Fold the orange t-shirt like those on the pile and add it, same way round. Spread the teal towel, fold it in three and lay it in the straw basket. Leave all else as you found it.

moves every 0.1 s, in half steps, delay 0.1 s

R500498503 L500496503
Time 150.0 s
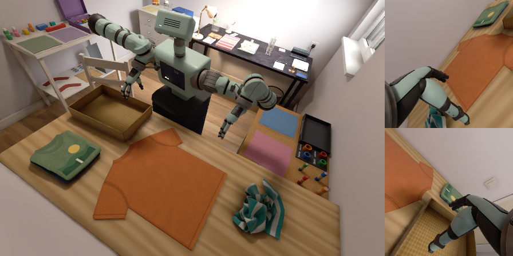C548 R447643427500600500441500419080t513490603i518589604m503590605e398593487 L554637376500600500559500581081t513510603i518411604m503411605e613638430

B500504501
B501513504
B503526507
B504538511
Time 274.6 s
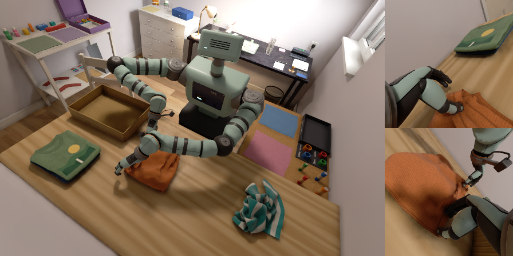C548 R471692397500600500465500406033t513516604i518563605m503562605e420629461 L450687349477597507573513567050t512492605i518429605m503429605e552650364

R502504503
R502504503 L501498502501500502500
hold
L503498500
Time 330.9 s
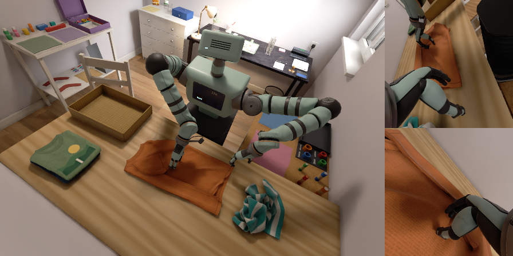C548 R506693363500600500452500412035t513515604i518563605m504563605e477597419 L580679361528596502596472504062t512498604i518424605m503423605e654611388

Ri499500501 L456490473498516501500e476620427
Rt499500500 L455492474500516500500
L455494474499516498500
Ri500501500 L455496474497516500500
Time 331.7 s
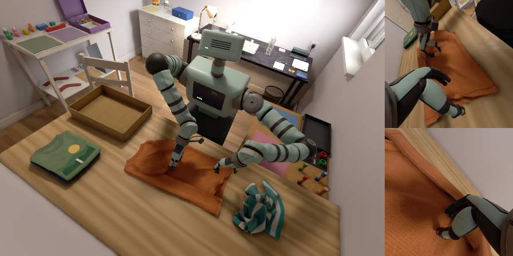C548 R506693363500600500452500412035t512515604i518563606m503563605e477597419 L560677347527596495594472481062t512498604i518424605m503423605e637644362

L453516466497512500500
Rt500500501 L461520472497512500500
L470524478498512501500
L485534487498510501500
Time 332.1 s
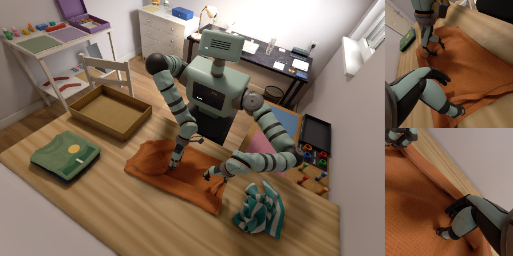C548 R506693363500600500452500412035t512515605i518564605m503563605e477597419 L550682339527596492592472471062t512498604i518424605m503423605e625650356

L498538494498508501500
L514528492
Ri500500501m501500500 L527514489
Rt500500499 L541504484
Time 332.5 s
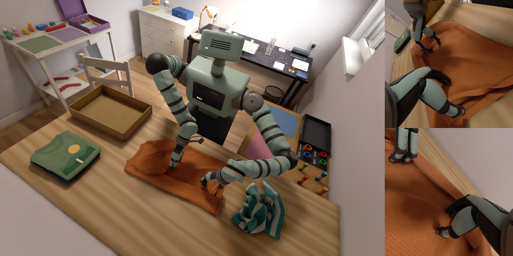C548 R506693363500600500452500412035t513516605i518564605m503563605e477597419 L549689336526596491590473466062t512498604i518424605m503423605e623655356

L552498479e531502514
L557496476
L558498473
L556496474
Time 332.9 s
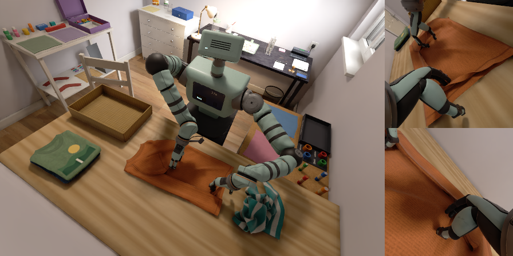C548 R506693363500600500452500412035t513516604i518563606m504563605e477597419 L560690331525596491590473466062t512498604i518424605m503423605e631655360

Ri500500499m499501500 L551496481t501499500i500503500
Rt501499500 L535492493i500501500m500503500
L518482504t500497500i500503500
L507468509t500496500i500504500m500501500
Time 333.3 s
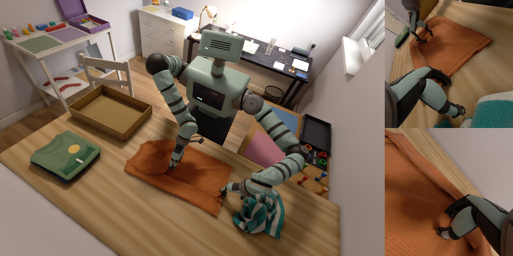C548 R506693363500600500452500412035t513515604i518563605m503563605e477597419 L571690326525596491590473466060t513497604i518425605m503423605e637652363

Rm500500501 L503456510t500490500i500508500m500503500
L500460510t500498500i500503500m500501500
L499468508i500499500m500503500
L501482504
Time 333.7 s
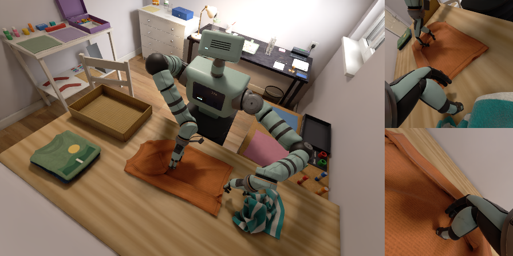C548 R506693363500600500452500412035t513515604i518563605m503563605e477597419 L572682328526596490590473466049t513491604i518431605m503426605e638647363

L500492503
hold
Rt500501500
R498498504 Lt500499500
R498490504500496500500i500500501 L500494513500494503500
